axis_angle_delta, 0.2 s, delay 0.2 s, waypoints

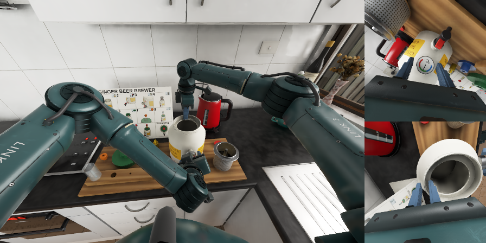R 580 -75 211, 6 2 -100, -100 0 -6, 18. L 405 -77 129, 83 -17 -54, -5 93 -36, 57. Base. Camera 115 -10 534, 79 -9 -61, -11 -99 0

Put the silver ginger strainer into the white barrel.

right position: -0.7 -0.7 3.9; rotation: 0.19 -0.83 -0.52 0.1
left position: -2.1 2.2 2.6
base: 0.0 0.0 0.0
